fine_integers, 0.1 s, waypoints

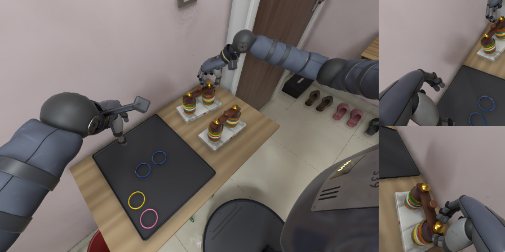R 605 -213 133, 0 -1 -100, 84 55 -1, 29, tips 15 25 125, 24 69 125, 6 68 125, -10 40 62, -21 39 57. L 539 199 253, 0 0 -100, -90 43 0, 64, tips 15 -7 124, 24 -86 126, 6 -86 126, -10 -40 66, -21 -38 59. Base. Camera 209 222 645, 45 -35 -82, -65 -76 -3
60545,-21340,13340,14903,27602,-146,2892,1453,2452,12461,2376,6856,12543,649,6833,12500,-973,4045,6241,-2146,3938,5680,53946,19889,25263,16811,-26534,31,6425,1483,-700,12447,2352,-8630,12562,627,-8620,12575,-980,-4021,6568,-2116,-3850,5906,0,0,0

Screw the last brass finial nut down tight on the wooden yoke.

60633,-21354,13280,8728,30220,-25,2840,1398,2456,12461,2422,6824,12548,646,6781,12512,-1028,4048,6442,-2147,3937,5867,53949,19916,25224,16736,-26563,1,6415,1439,-731,12449,2349,-8647,12562,626,-8637,12577,-1050,-4093,6443,-2044,-3863,5826,-8,-1,0
